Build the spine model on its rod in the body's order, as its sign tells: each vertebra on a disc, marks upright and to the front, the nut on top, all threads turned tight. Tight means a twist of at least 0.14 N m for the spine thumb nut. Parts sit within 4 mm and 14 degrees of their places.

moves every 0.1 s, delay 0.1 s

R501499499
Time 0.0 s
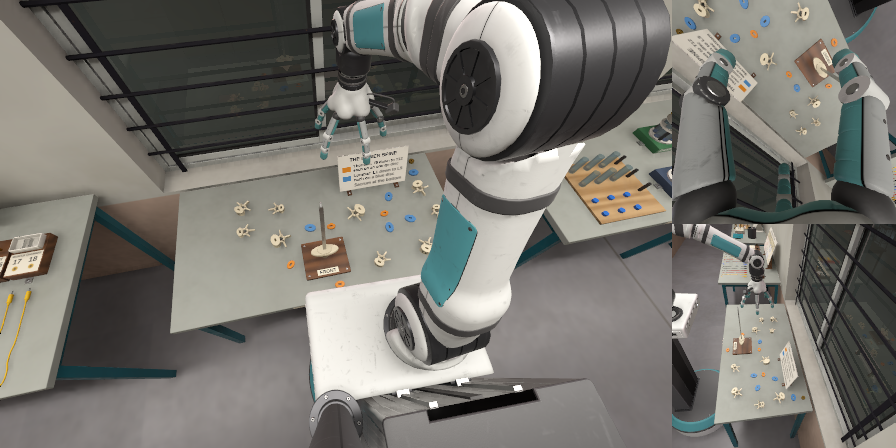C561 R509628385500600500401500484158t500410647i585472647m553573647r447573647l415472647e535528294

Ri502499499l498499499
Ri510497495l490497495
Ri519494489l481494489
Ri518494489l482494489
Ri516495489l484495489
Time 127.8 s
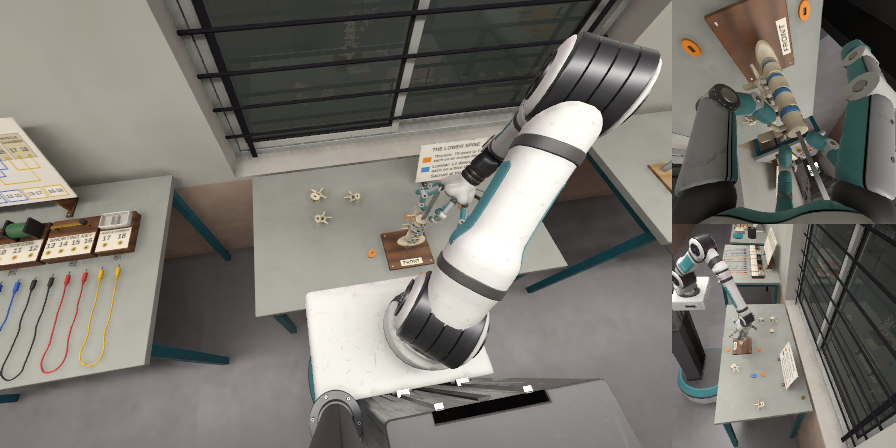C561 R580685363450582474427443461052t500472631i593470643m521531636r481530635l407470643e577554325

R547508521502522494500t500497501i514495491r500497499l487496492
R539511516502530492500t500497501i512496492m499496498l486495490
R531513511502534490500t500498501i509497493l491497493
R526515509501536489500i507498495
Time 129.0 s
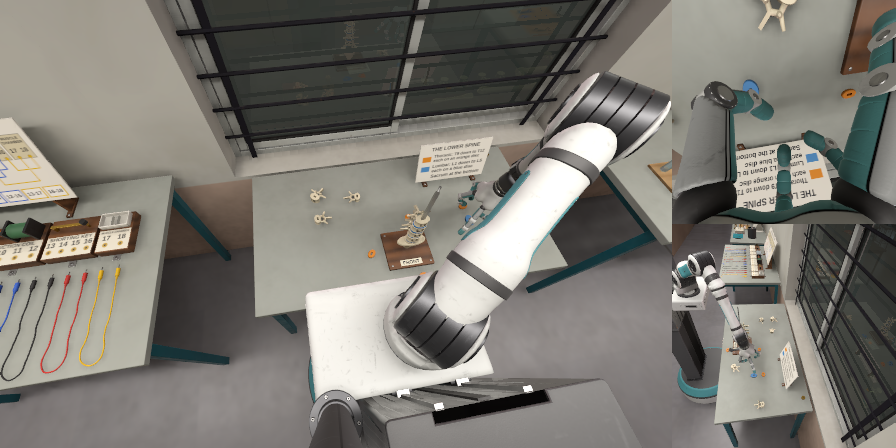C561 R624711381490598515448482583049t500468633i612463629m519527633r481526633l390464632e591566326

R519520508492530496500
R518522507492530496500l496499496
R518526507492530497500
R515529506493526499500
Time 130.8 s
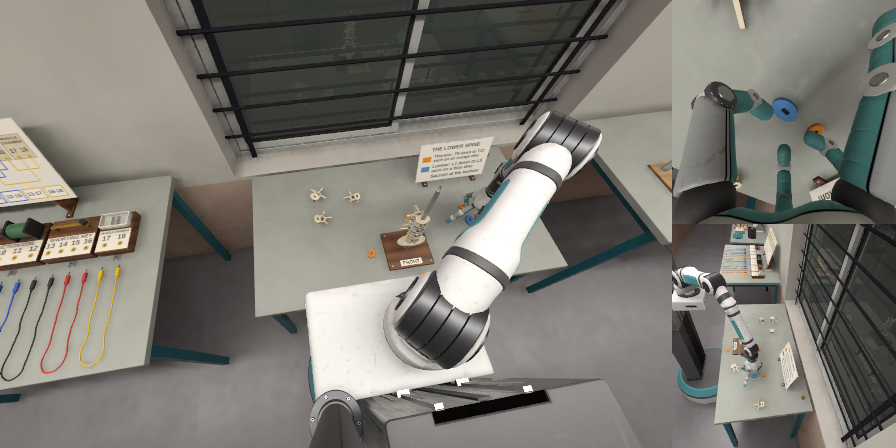C561 R635732386500600500504500600049t500468633i612463629m519527633r481526633l390464632e595589336

R497521500t500501499i501500500m499499499r501499499
R498522500i500500501m499499499
R499519499t500503498i496501504m498497498r502497498l501500500
R499514499t500499501i499500501m500499500r500500501l498499498
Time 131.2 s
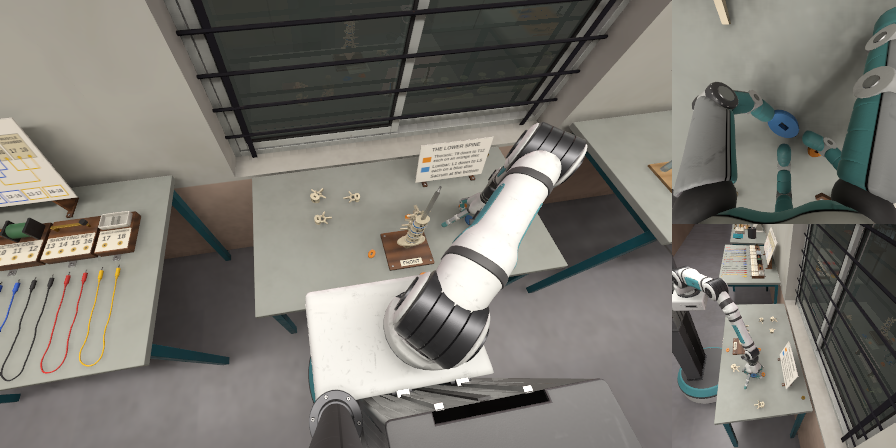C561 R634742386500600500504500600045t500470632i612463630m518525632r482525632l390464632e596597337

R499507499t500501500m499498499r501499499l498499498
Rt500499501m501501501r499501501
Rl496499496
R499500499i501500499l497499497
Rm500500501r500500501
Rt500503501m497497501r502497501
Rt500506501m495494501r504494501
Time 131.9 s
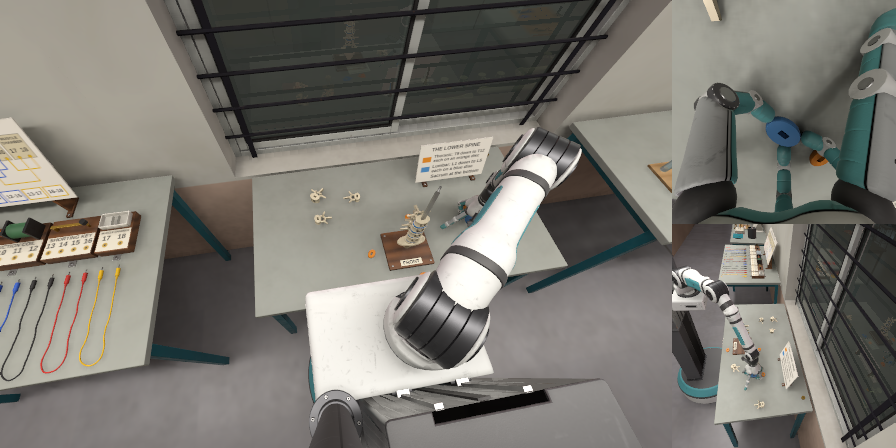C561 R634743386500600500504500600043t500470632i611464630m517523632r483524632l389464631e596599338

Rt500509501m494492501r506492501
Rt500501499m500500499r500500499
Rt500502497i499500501m499499497r501499497l501500500
Rt500503496i496501503l504501503
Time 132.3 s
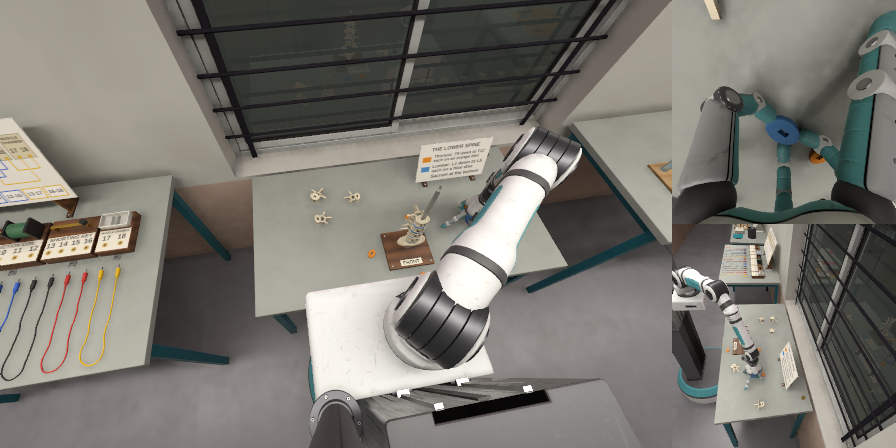C561 R634743386500600501504499600038t500473633i611464631m516521633r484522633l389464631e596599338

Rt500503498i494502505l505502504
Rt500502499i494502505l504502504
Ri494502505l504502504
hold
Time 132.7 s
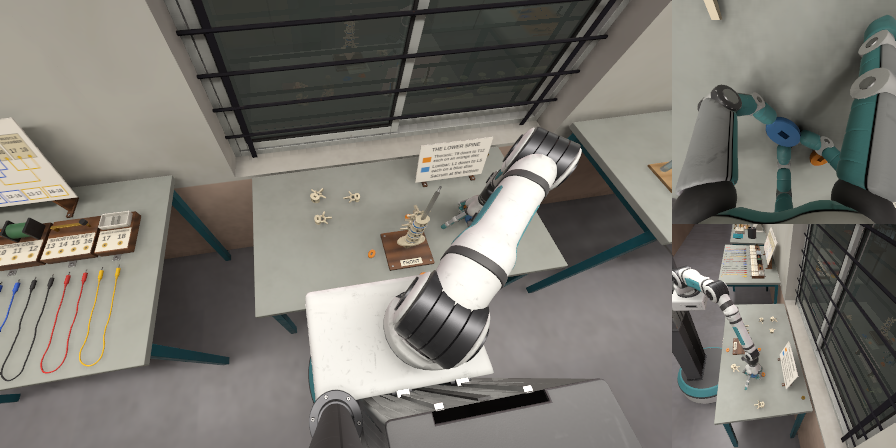C561 R634743386501600500504500600039t500473632i608465633m516522632r484522632l393465634e596599338

R499499499
R499489499
R498475498i494502505l505501503
R496460497500502500500i495502504
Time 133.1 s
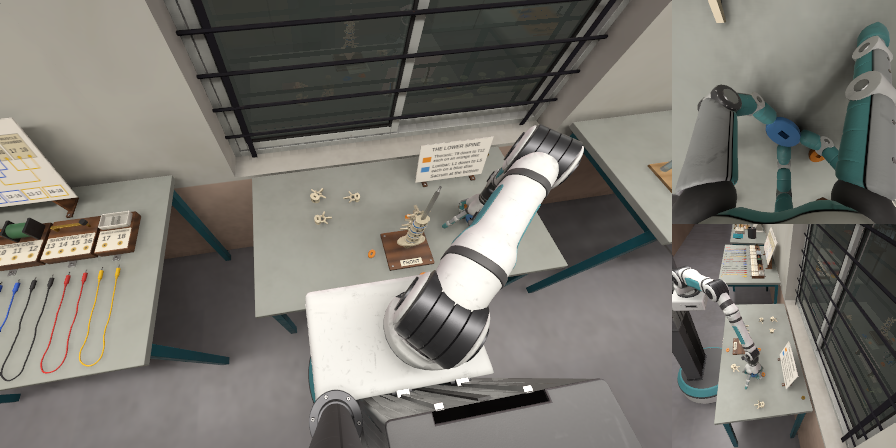C561 R634738386500600500504500600039t500473632i604466637m516522632r484522632l398467639e595594337

R493451496500505500500
R487447493500511501500i499500500
R481445490499516501500
R477445488499519500500
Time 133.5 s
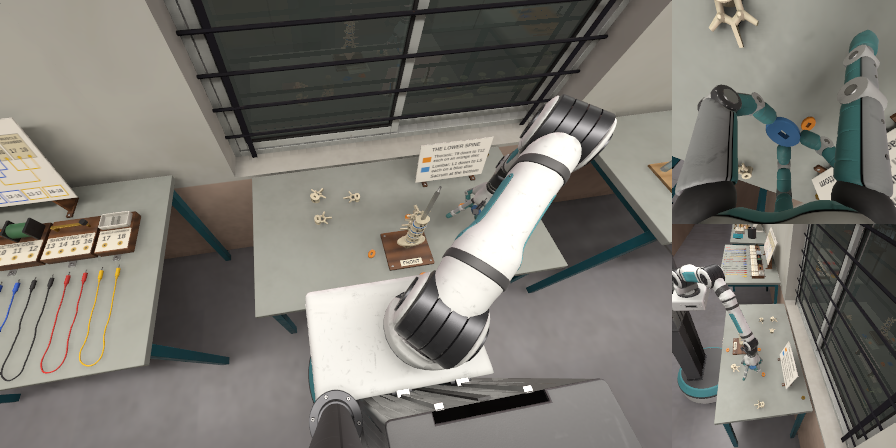C561 R629716383500600500520500598039t500473632i599468641m516522632r484522632l403468642e590574332

R475447486499521500500
R473448485498522501500
R472448485498522502500
R472448486499522501500
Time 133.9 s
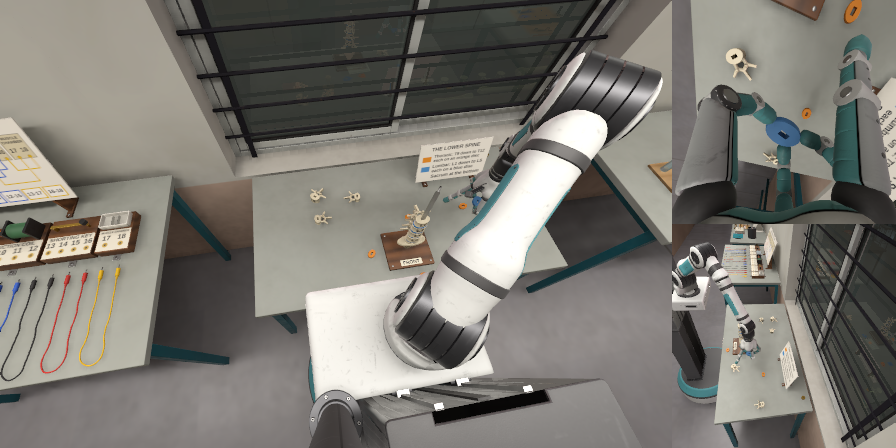C561 R617693377499600499550502587039t500473632i597468642m516522632r484522632l403468642e579553323

R473449485499523501500
R472449485498522502500
R472449486498521502500
R472449486499520502500
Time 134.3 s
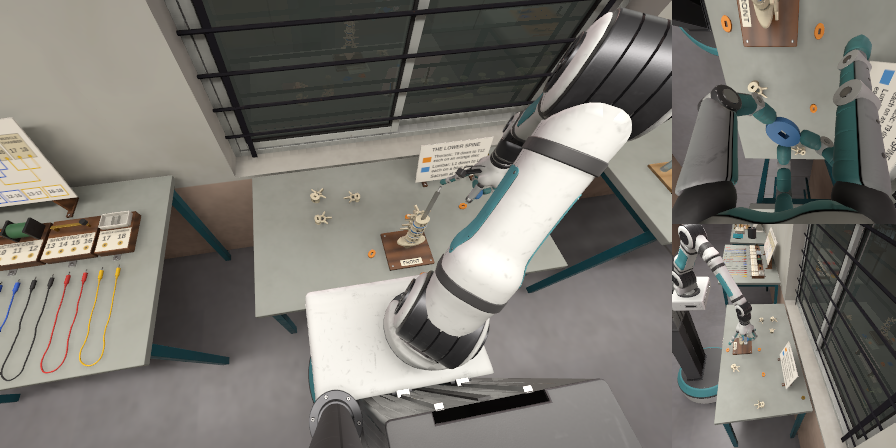C561 R605671371497600498576503565039t500473632i597468642m516522632r484522632l403468642e567538310

R471450485499520502500
R470451484498519502500
R468452484499519501500
R464455483500520500500
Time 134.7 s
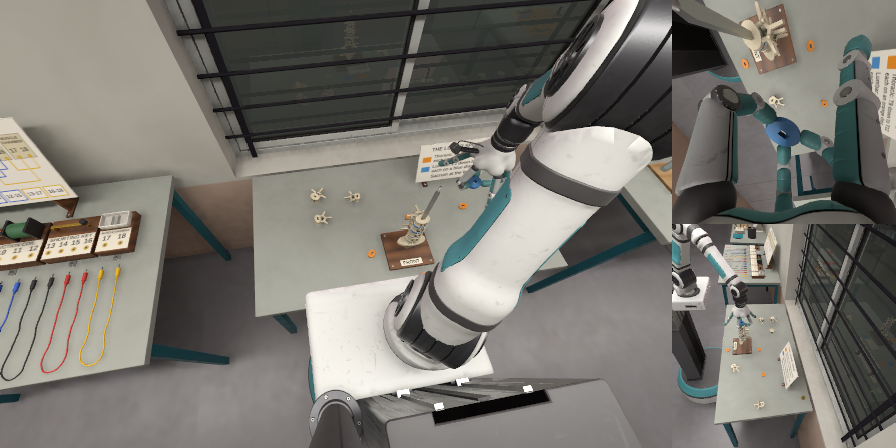C561 R592649365495600498591505540039t500473632i597468642m516522632r484522632l403468642e555528293

R460460481500520499500
R459469480500520498500
R461477481500518497500
R469489486500514498500
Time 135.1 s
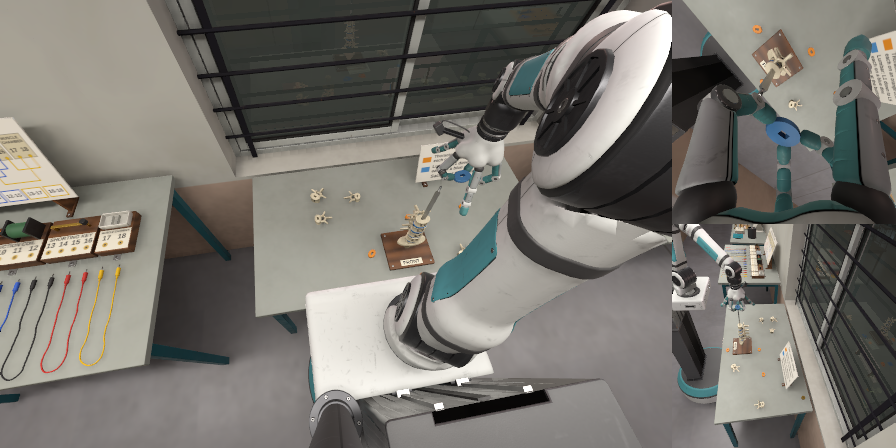C561 R575635357499600500599501511039t500473632i597468642m516522632r484522632l403468642e543524273

R480499491500509499500
R491502496500504499500m497499499r502498499
R498501499500501500500
hold
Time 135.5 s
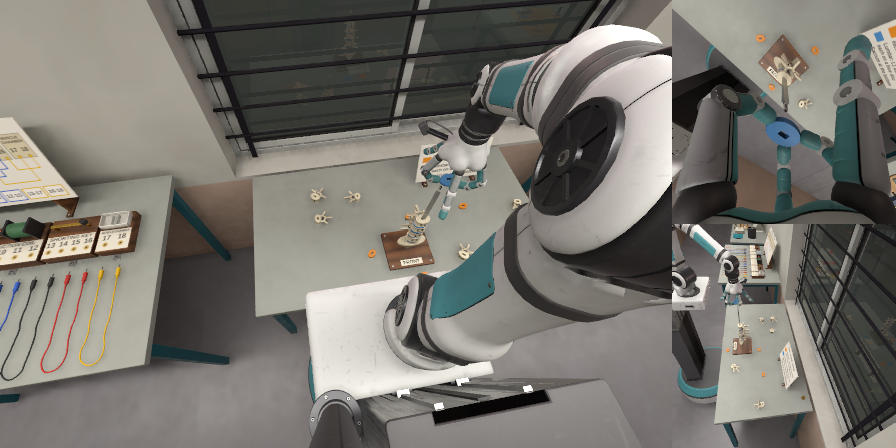C561 R569635354501600500600499503039t500473632i597468642m515522632r484522632l403468642e542524269

hold
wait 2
R501500500
R502501500
hold
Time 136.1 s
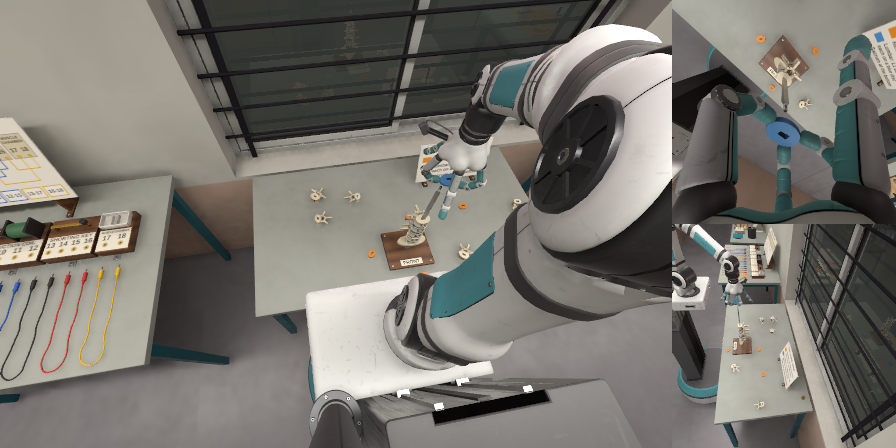C561 R569635354500600500600500503039t500473632i597468642m515522632r484522632l403468642e542524269

hold
hold
R498507502500503500500
R496514505499506500500
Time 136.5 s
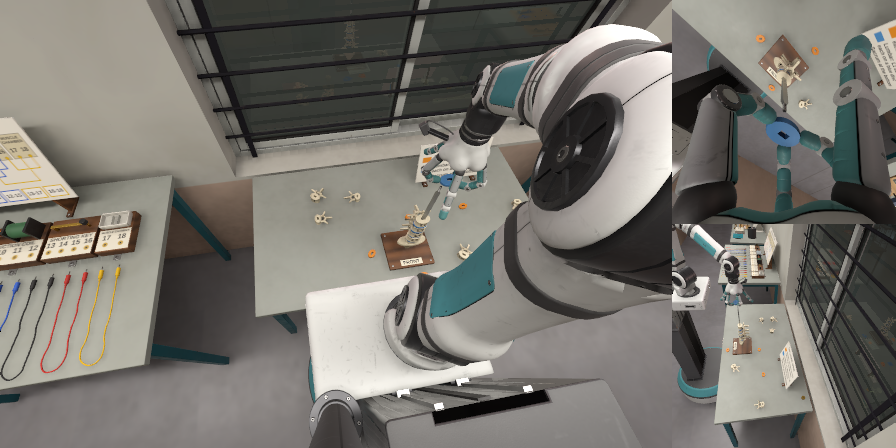C561 R569637355500600500600500501039t500473632i597468642m515522632r484522632l403468642e542524270

R496516504499505500500
R498513502
R500510500501501500500
R500508499
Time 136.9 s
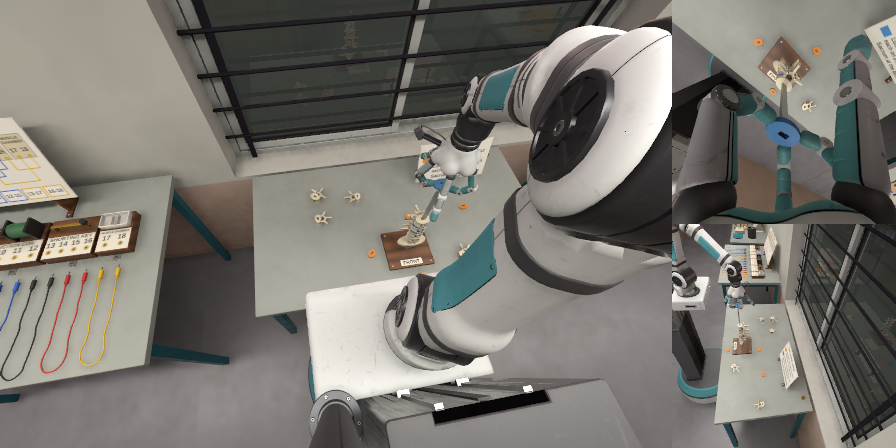C561 R568643356500600500600500496039t500473632i597468642m515522632r484522632l403468642e544524275

R500505499m499498499
hold
hold
hold
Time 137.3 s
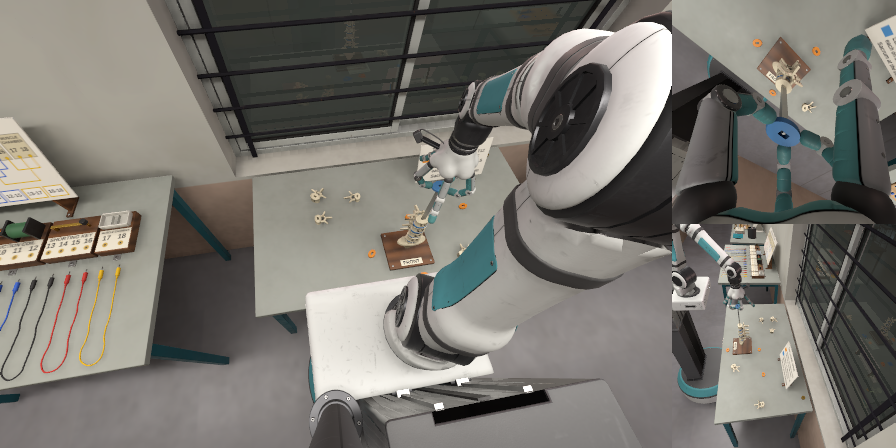C561 R567644356500600500600500496039t500473632i597468642m516522632r484522632l403468642e544524275

R501506500
R501513500
R501516500500500498500
R500516499500500495500
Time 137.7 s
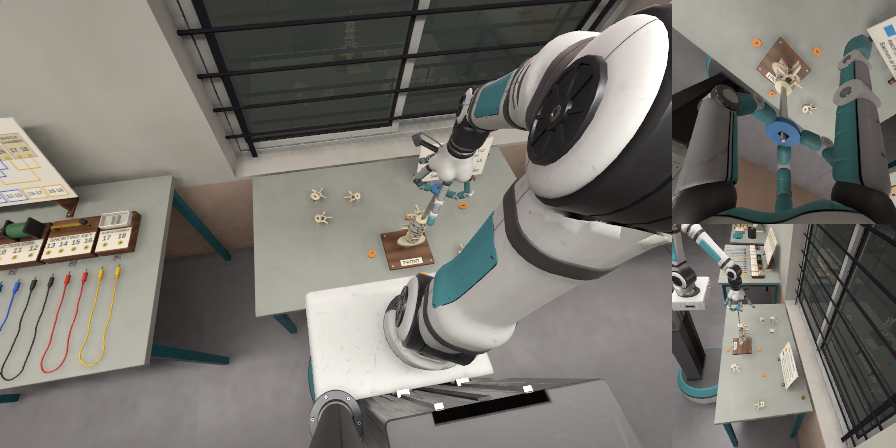C561 R568649356501600500600499496039t500473632i597468642m516522632r484522632l403468642e545524279

R500514499500500490500
R500511499499500487500
R500511500499500485500
R500512500500500483500
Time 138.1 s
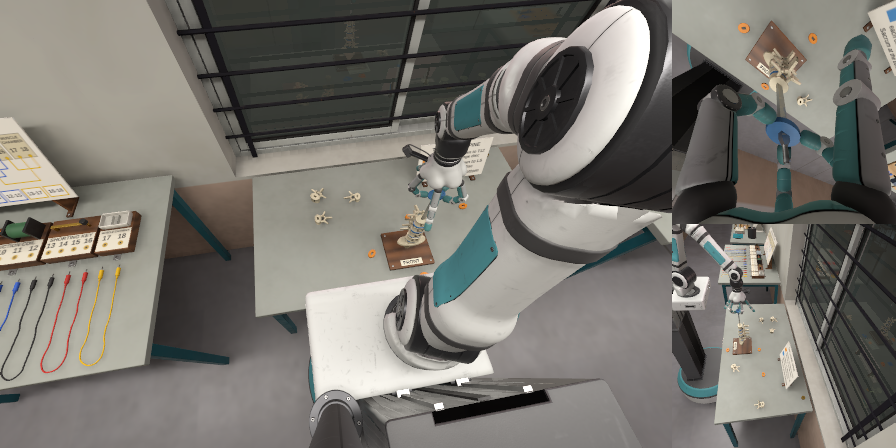C561 R568655356520598499598480496039t500473632i597468642m516522632r484522632l403468642e544525283

R499513499500500483500
R499513499500500483500
R500513499499500482500t500501500r503497498
R499514499499500483500t500500501
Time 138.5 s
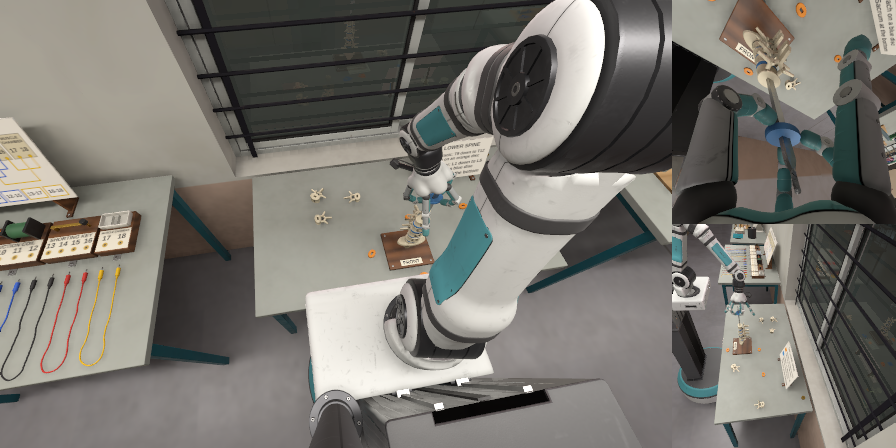C561 R568660356545589498589455497038t500474631i597468642m516522632r484523632l403468642e542527291

R499522500500500488500t500501500r501497499
R499531500500500492500
R499535500500500496500
R499534499
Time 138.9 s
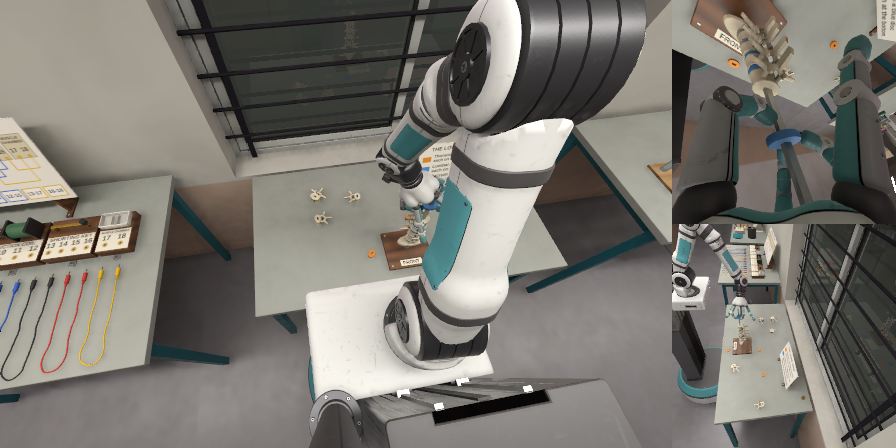C561 R569672356556583497583444497039t500475631i597468642m516523633r483523633l403468642e538532307

R499526499
R499518499
R499509499
hold
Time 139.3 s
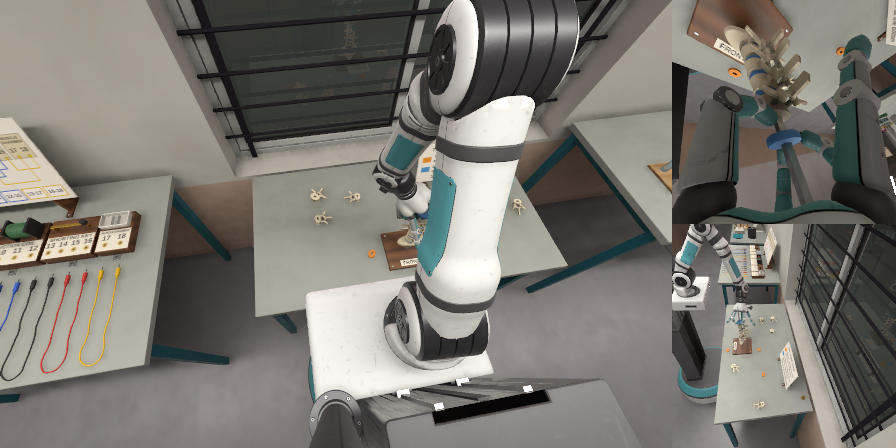C561 R569681356556583498583444497039t500476630i597468642m516523633r483523633l403468642e537537315

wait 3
Ri504499497l496499497
Rt500498501i508498495r502498498
R499500499t500496501i507498495m500499499r501500498l490497493
R498500499t500493502i511496492m502502500r499502499l484495488
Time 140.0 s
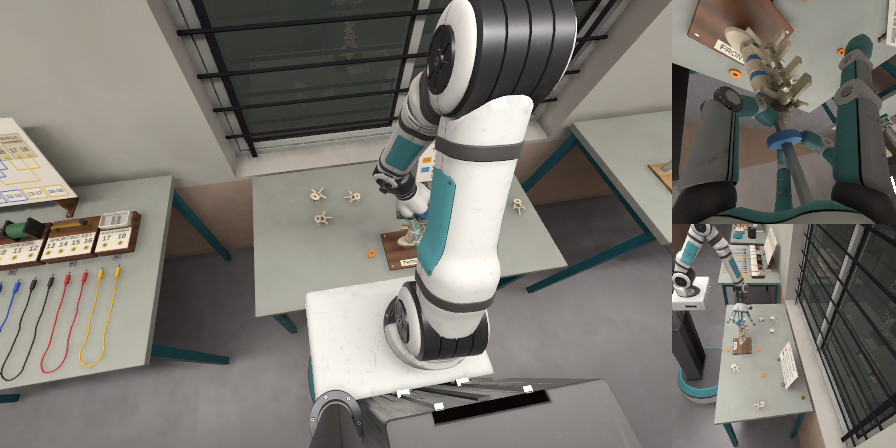C561 R568681356556583498583444497040t500475630i600468640m517524633r483524633l402468641e537537315

R496499499i509497493l486496489
R491493500t500494502m502501499r499501499l493498494
R483488500l496499496
R469491501t500499500i504499496m500500499
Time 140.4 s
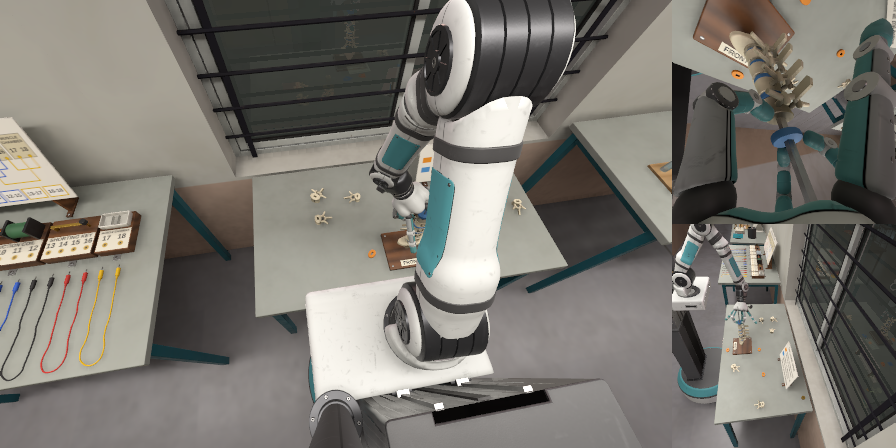C561 R564679356556583498583444497049t500468633i608465633m519526632r481526633l389464631e536536312

R456497503500501500500i504499496
R450506510500504503500
R451513519500508506500
R454518526501510508500
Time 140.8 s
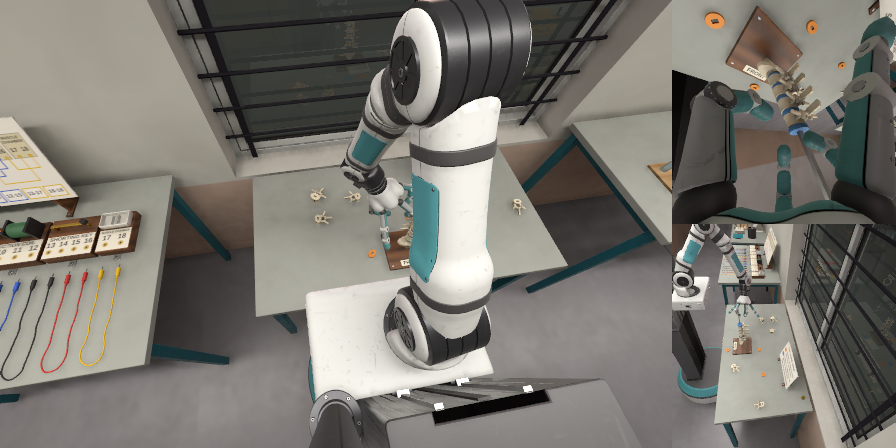C561 R543681361553585495584447492049t500468632i608465633m519526632r481526632l387464629e527539316

R457521530501511510500
R459522532502513511500
R460523533503514511500
R461524534503513511500
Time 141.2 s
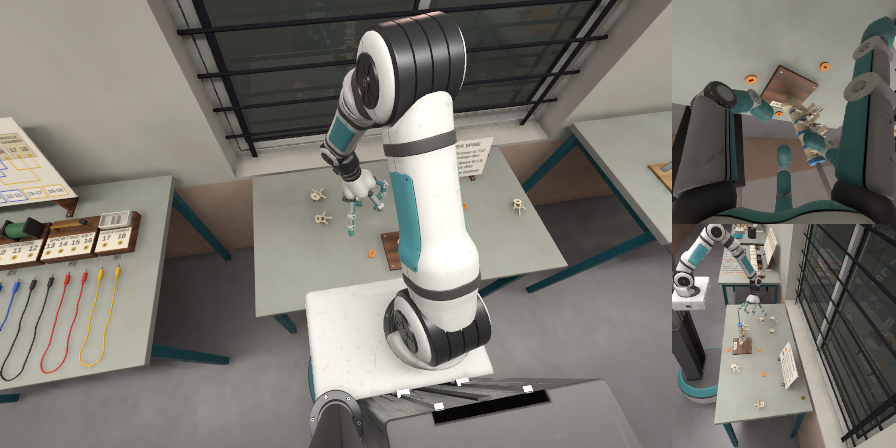C561 R524691374539591489588459474049t500468632i608465633m519526632r481526632l387464629e520549327

R462524534504513511500
R463525535505514511500
R463525535506514511500
R463526535506514511500
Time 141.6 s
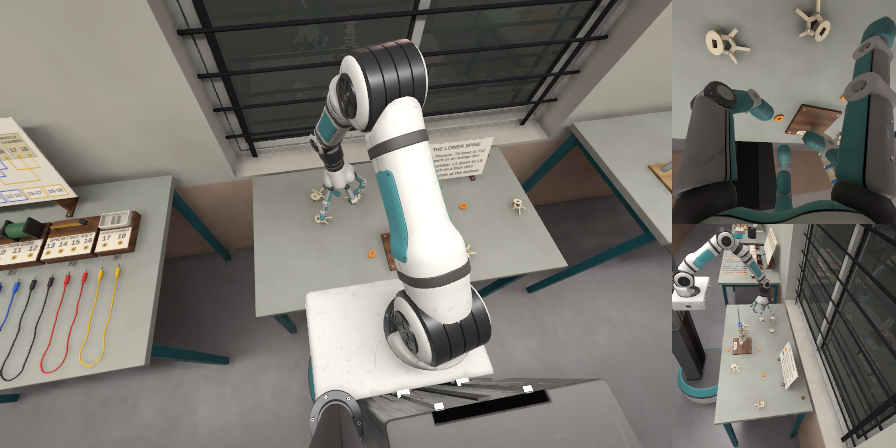C561 R506702389523597488585474455049t500468632i608465633m519526632r481526632l387464629e516562337

R463526534506514511500
R464527534507513510500
R465528534507513509500
R468528531507512508500
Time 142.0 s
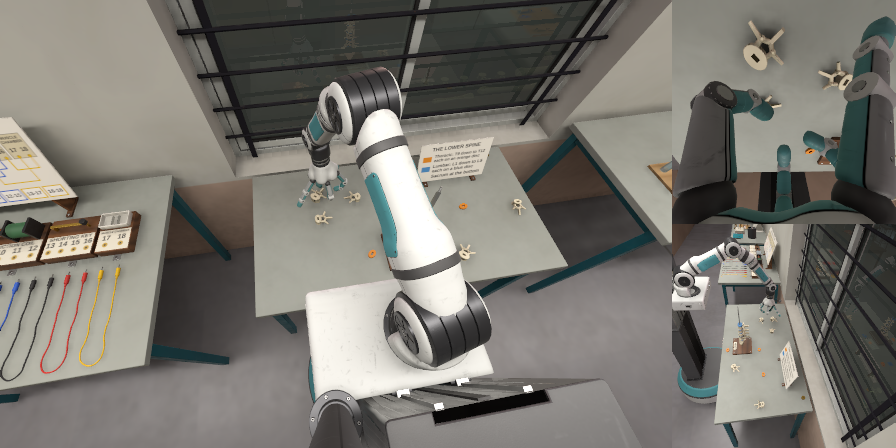C561 R488714404507600494577490437049t500468632i608465633m519526632r481526632l387464629e511577344

R473528526507511507500
R484527516505507505500
R494524507503503503500
R500513503
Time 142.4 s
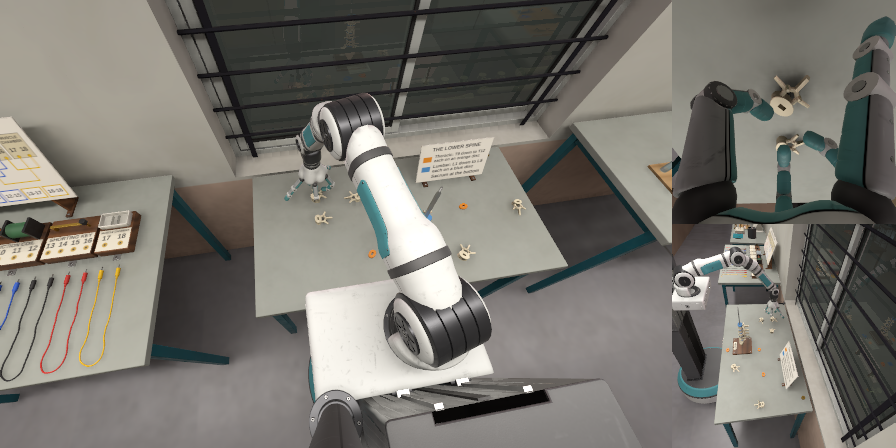C561 R480726411500600499570499429049t500468632i608465633m519526632r481526632l387464629e508589347

R502504501
R502499500
hold
hold
hold
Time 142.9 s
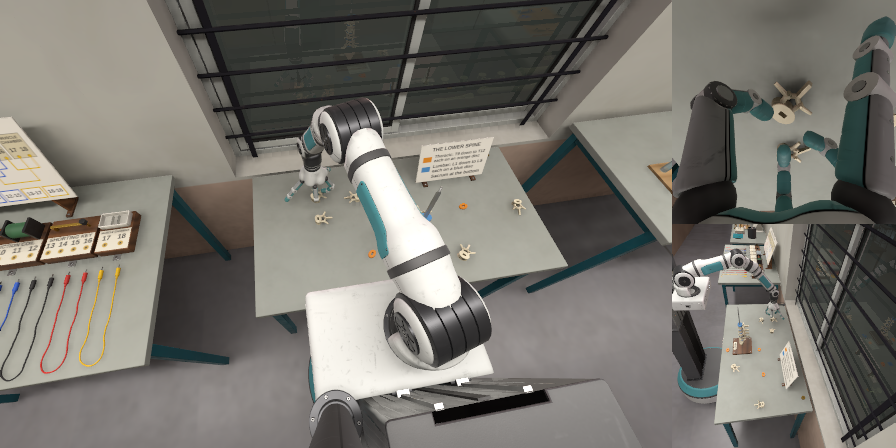C561 R480727412500600500570500428049t500468632i608465633m519526632r481526632l387464629e508590347

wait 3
R502506499500503500500
R502515498500505500500
R501520498500505500500
R500521498500504500500
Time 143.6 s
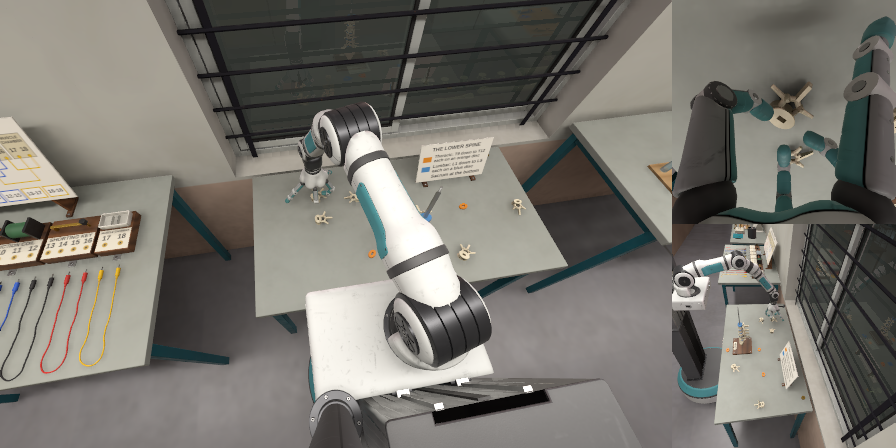C561 R480733412500600500566500425049t500468632i608465633m519526632r481526632l387464629e508595348

R501518499500503500500
R501514499
R501506500
R501501499
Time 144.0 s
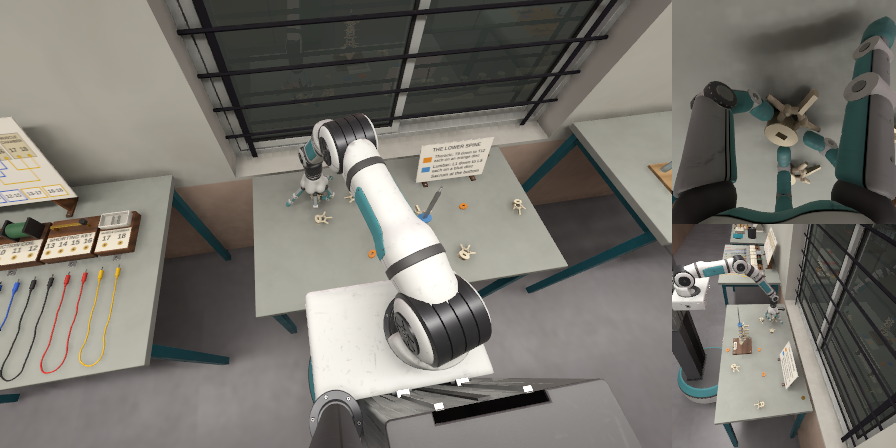C561 R480740411500600499564499423049t500468632i608465633m519526632r481526632l387464629e507601349

hold
hold
Rt500503500i505498496m498497500r502497500
Rt500506500m496494500r504494500
Rt500509500m494492500r506492500
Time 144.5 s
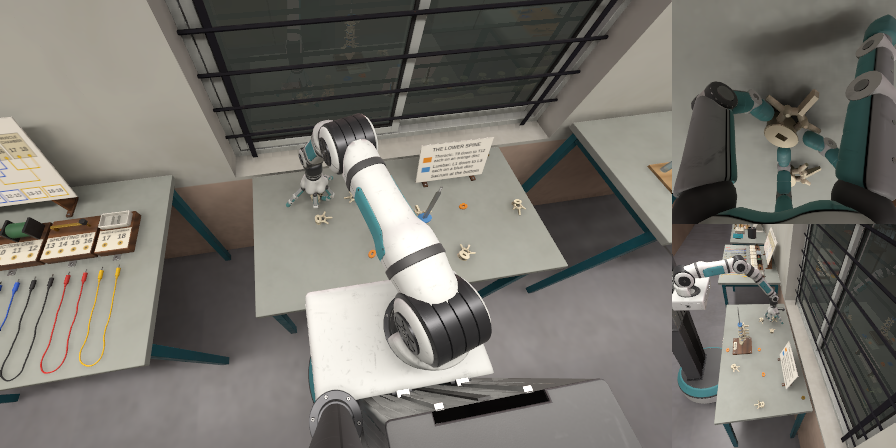C561 R480740411500600500564500423043t500471632i611464631m517523632r482524632l387464629e507600349

Rt500509500m493491500r507491500
Rm494492500r506492500
Rt500502498i500500501m500500498r500499498l501500501
Rt500504496i496502504m498499496r502498496l504501503
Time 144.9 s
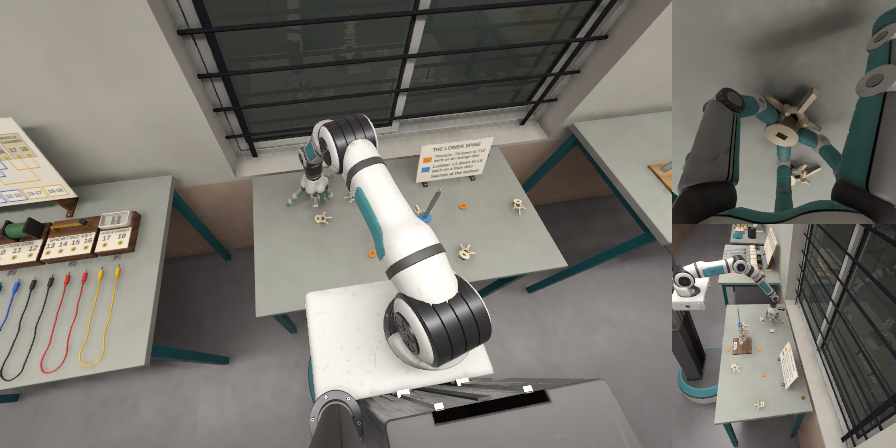C561 R480739412500600500564500423033t500475634i613463629m514519634r485519634l387464629e507600350

Rt500506494i494502505m497498495r503497495l506502505
R501492499t500505496i492503507l506502505
R501479499t500505497i494502505l506502505
R505465496500499500500i496501503m497497498l506502505
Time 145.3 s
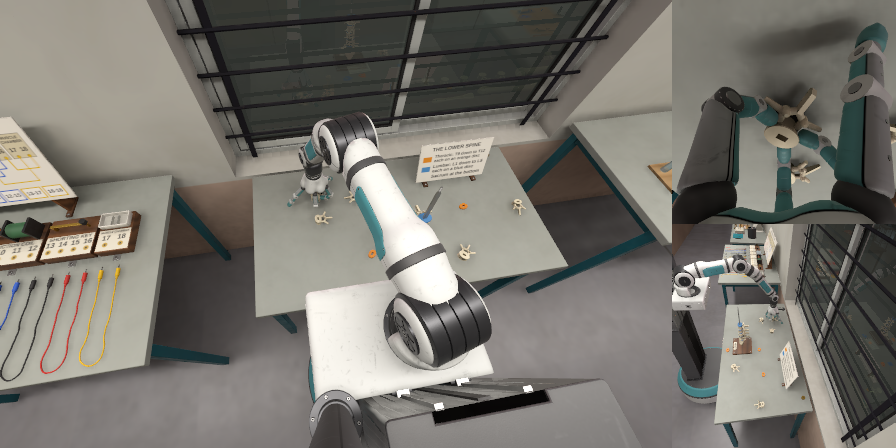C561 R480736411500600500564500423034t500476632i603467638m515520632r485520632l394466635e508597349

R513455491500497500500l506502504
R522451485500494500500i498500501l506502504
R530451480500492500500l506502504
R535454476500491500500i498501501l507502504
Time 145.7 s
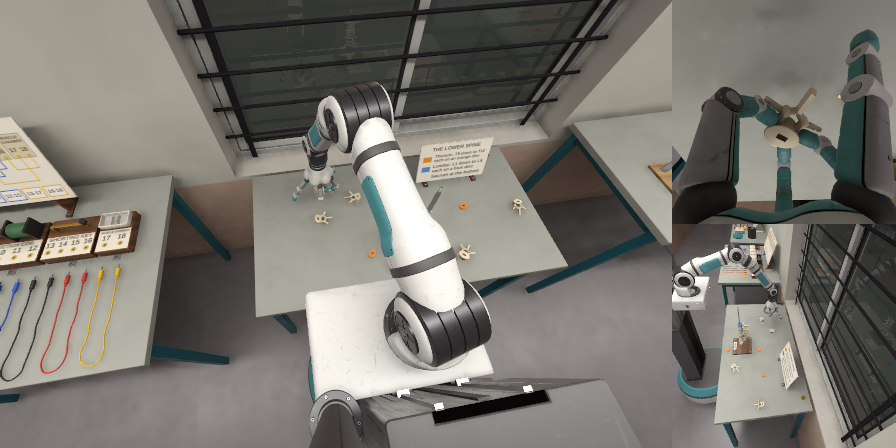C561 R489716406500600501570500428034t500476632i600467640m515520632r485520632l401468640e513575344

R537456474499491500500i497501502l507502504
R538457473499490500500i496502503l507502504
R538458473500490500500
R539458473499490500500
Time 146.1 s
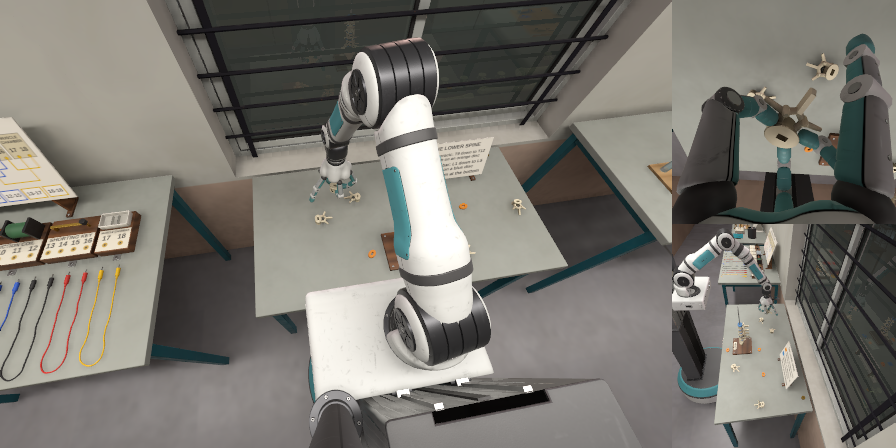C561 R504697394499600501579501439034t500476632i597469642m515520632r485520632l409470644e523554333

R538457473499490500500i501500499l502501501
R537456473499491499500
R537456473499491499500
R537455474499491500500i498500501
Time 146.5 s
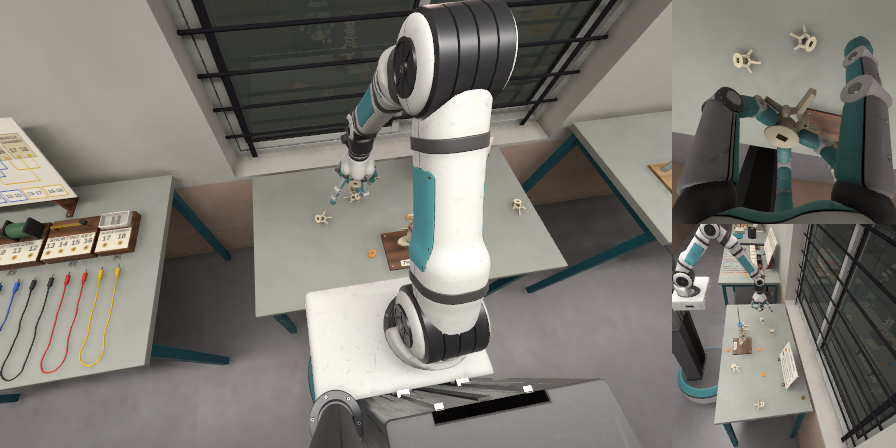C561 R520678383499600501587501451034t500476632i597469642m515520632r485520632l411471645e533538317

R536455474500491500500
R536455473500491499500i496501502r502496498
R536455473499491499500
R537456474499491500500
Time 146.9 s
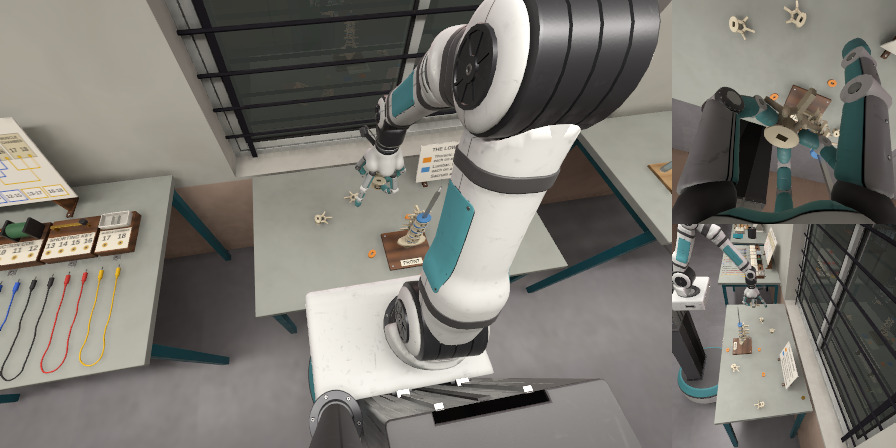C561 R536659371499600501593501464034t500476632i593470644m515519632r485520632l411471645e541528295

R538457474499491500500i498501501
R539458473499491499500
R541459473499492499500
R542463474499492499500i498501501m496498498
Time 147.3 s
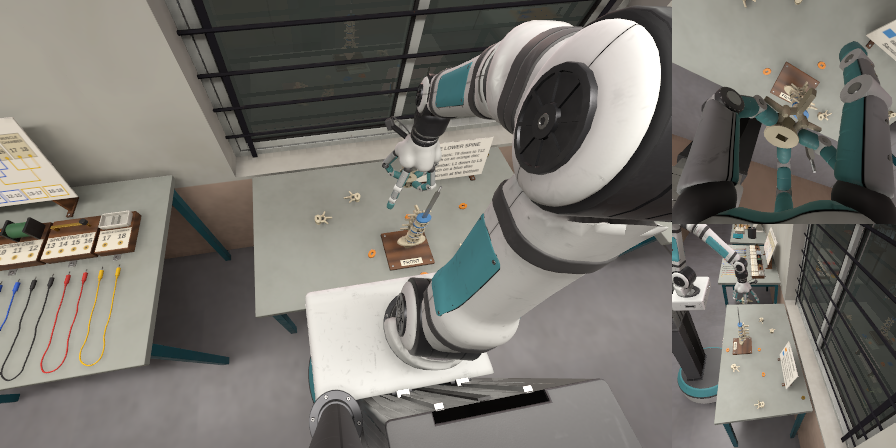C561 R552641360499600501597501476034t500476632i592470644m515519632r485520632l411471645e543524274

R542469476499492499500
R537479480499494499500
R528491486499496499500
R517498492499497499500
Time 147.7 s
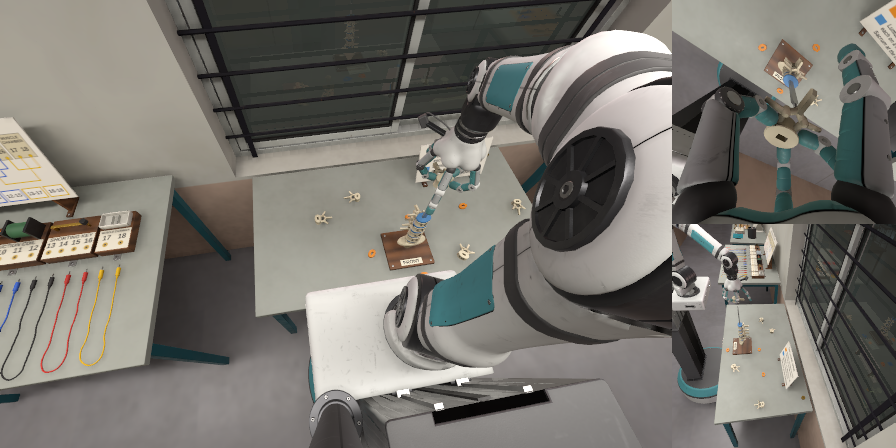C561 R567632351499600501599501486034t500476632i590471645m514520632r485520632l411471645e540524264

R508500497
hold
hold
hold
hold
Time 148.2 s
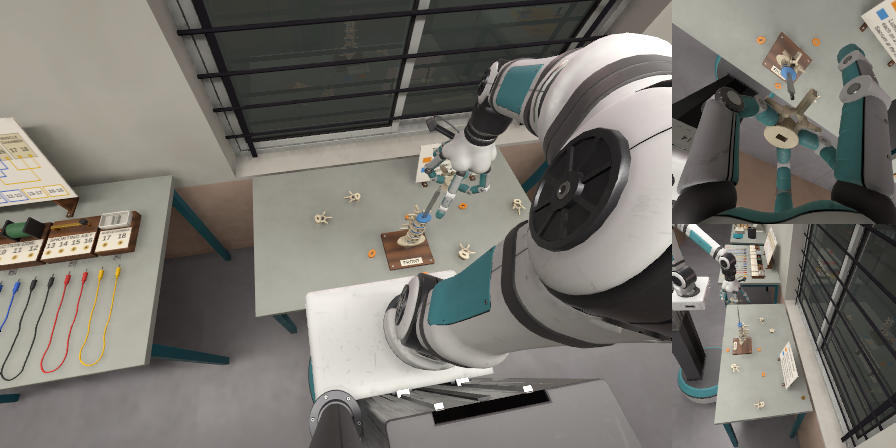C561 R569632350500600500599500487034t500476632i590471645m514520632r485520632l411471645e540524264

hold
R500500500
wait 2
R501500500
hold
R500501501
R499507508500502500500t500504498i499500500m498498498r503497498
R498513515500504500500t500503498
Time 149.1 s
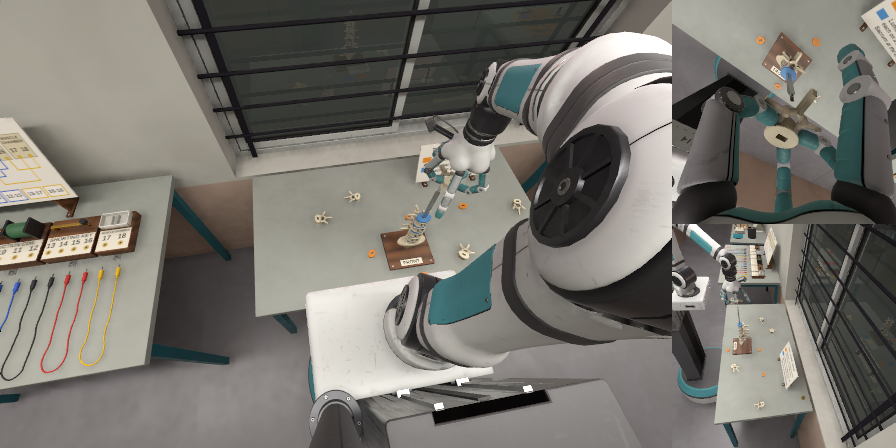C561 R569633352500600500599500486034t500476632i590471645m514520632r485520632l411471645e541524266

R498515515500504501500m498498499
R499515511m498499499
R500512505501501500500i501500500r502498498l499500500
R500509501i501499499l499499499
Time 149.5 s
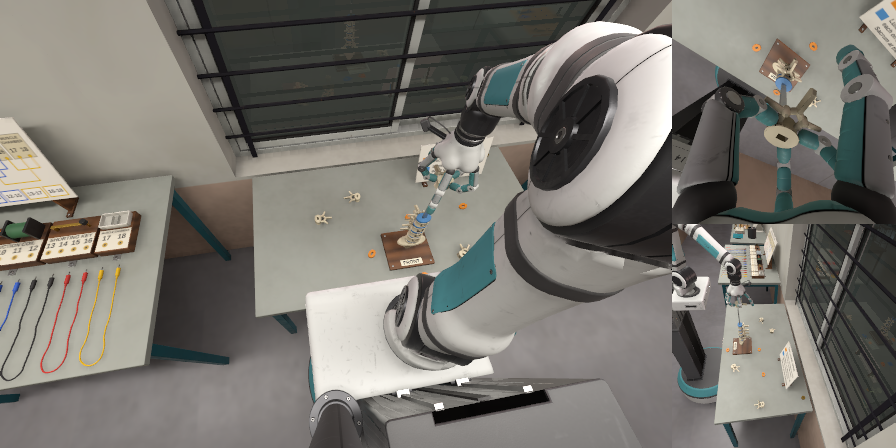C561 R568640357500600500598500482034t500476632i590471645m514520632r485521632l410471645e543524273

R500505499i502499499l498499499
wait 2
Rt500502499i501500499l499500499
R501500499i501500499l499500499
R501507499
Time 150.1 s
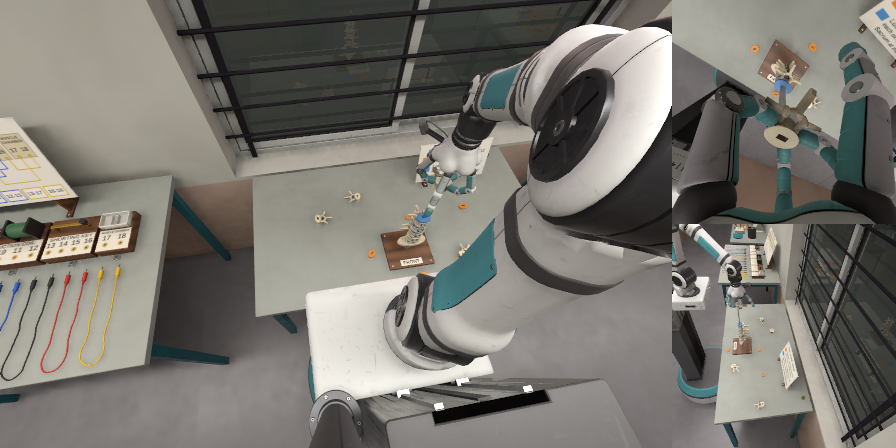C561 R568641357500600500598500482034t500476632i591470644m514520632r485521632l409470644e543524274

R501514499r502498499
R501517500
R500517500
R500517499499500497500
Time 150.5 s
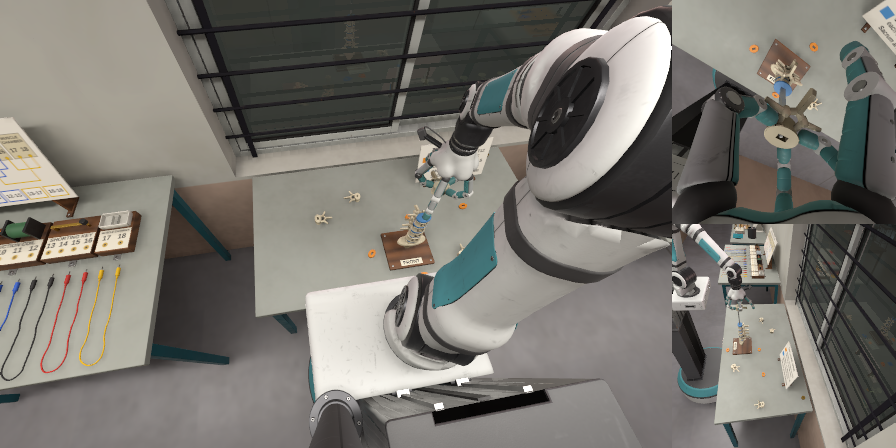C561 R568647357500600500598500482034t500476632i592470643m514520632r485521632l408470643e545524279

R500516499499500493500
R500515499498500488500
R500513499497500485500
R500512500497500483500
